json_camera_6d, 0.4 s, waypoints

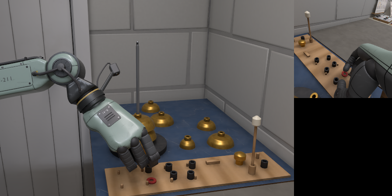R -8 141 706, 34 78 52, 58 26 -77, 13, tips 22 34 129, 23 80 130, 8 52 90, -13 48 80. Base. Camera 400, 0 -95 -32
{"arm": {"position": [-0.008, 0.141, 0.706], "rotation": [0.738, -0.567, 0.367, 0.582, 0.258, -0.772], "gripper": 0.013, "thumb": [0.022, 0.034, 0.129], "index": [0.023, 0.080, 0.130], "middle": [0.008, 0.052, 0.090], "ring": [-0.013, 0.048, 0.080]}, "base": [0.000, 0.000, 0.000]}

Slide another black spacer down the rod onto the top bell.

{"arm": {"position": [0.005, 0.159, 0.722], "rotation": [0.737, -0.567, 0.368, 0.582, 0.257, -0.771], "gripper": 0.009, "thumb": [0.022, 0.037, 0.128], "index": [0.023, 0.077, 0.130], "middle": [0.008, 0.052, 0.088], "ring": [-0.013, 0.048, 0.079]}, "base": [0.000, 0.000, 0.000]}
